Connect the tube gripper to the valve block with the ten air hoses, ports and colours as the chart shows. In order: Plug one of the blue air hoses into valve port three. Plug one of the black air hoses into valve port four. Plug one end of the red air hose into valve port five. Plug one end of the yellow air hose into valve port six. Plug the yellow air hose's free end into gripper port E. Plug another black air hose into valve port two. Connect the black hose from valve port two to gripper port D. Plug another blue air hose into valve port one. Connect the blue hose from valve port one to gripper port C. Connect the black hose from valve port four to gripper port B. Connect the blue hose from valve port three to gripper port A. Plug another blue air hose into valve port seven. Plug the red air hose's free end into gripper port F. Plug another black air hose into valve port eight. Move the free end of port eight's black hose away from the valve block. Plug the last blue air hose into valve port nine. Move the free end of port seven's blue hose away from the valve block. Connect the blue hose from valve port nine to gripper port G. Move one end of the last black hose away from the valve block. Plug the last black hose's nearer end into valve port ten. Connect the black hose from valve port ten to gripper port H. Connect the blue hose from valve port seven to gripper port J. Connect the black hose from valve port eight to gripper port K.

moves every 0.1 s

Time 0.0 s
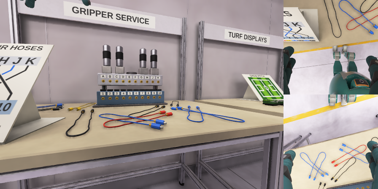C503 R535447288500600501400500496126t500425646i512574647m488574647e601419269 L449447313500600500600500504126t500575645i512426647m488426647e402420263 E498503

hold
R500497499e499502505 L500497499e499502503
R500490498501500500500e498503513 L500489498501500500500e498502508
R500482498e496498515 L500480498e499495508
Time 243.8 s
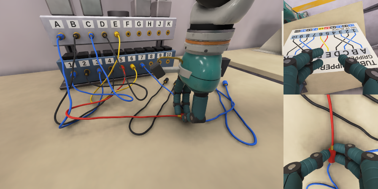C535 R527547289504600501498499600005t500491642i512513645m488513645e588451302 L383461222500600500400500494026t500522646i512479647m488479647e385437155 E480535

Rt500506498i500493498m500492498
R500500500500500500500t500502500i500496499m500496499
Rt500499501i500499500m500499500
hold
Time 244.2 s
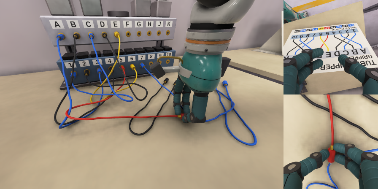C535 R527547289504600501498499600007t500489643i512513645m488514645e588451302 L383461222500600500400500494026t500522646i512479647m488479647e385437155 E480535

Rt500501500i500498500m500498500
Rt500503500m500497500
Rt500501500m500498500
Rt500497500i500501500m500501500
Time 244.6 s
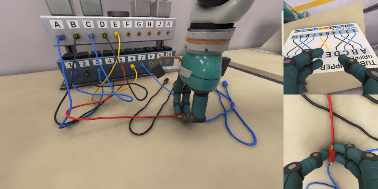C535 R527547289504600501498499600007t500489644i512513646m488514646e588451302 L383461222500600500400500494026t500522646i512479647m488479647e385437155 E480535

Rt500493502i500504501m500504501
Rt500493502i500505501
Rm500504501
hold
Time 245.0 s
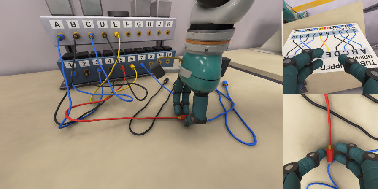C535 R527547289504600501498499600018t500482646i512517646m488516646e588451302 L383461222500600500400500494026t500522646i512479647m488479647e385437155 E480535

Rm500503501
Rt500499500m500503501
R501499499499500501500t500498500i500501500m500504501
R503496497498500501500t500499500
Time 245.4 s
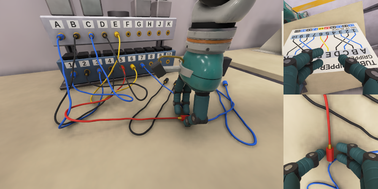C535 R528546288503600500498500600021t500481646i512518647m488519647e589451302 L383461222500600500400500494026t500522646i512479647m488479647e385437155 E480535

R505490497498500502500t500497500i500503500m500504500
R506481499499500503500t500499500i500501500m500500499
R505480500t500497500i500503500m500501500
R504484501500500502500m500501500
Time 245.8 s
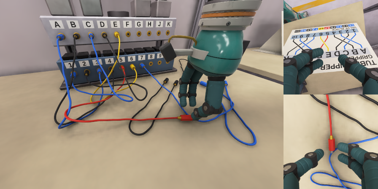C535 R530539288500600499498501600025t500478646i512520647m488521647e595447299 L383461222500600500400500494026t500522646i512479647m488479647e385437155 E480535

R502491500
R501496500
hold
hold
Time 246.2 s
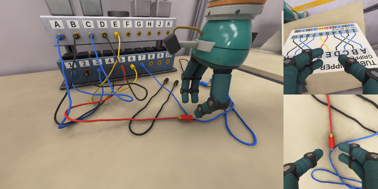C535 R530537288499600499498501600027t500477646i512522647m488522647e597445297 L383461222500600500400500494026t500522646i512479647m488479647e385437155 E480535

R499502500499500500500
R497505501497500499500
R496510501495500498500t500501500m500499500
R495517501494500497500t500503499i500498499m500498499
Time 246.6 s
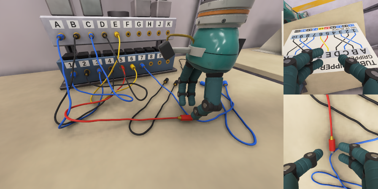C535 R529540288501600494498506600027t500477646i512522647m488521647e595447299 L383461222500600500400500494026t500522646i512479647m488479647e385437155 E480535

R494521502494501497500t500504500i500497500m500496500
R496518502496501498500t500502500i500498500m500498500
R499513501498500499500t500502500m500499500
R500507499m500499500
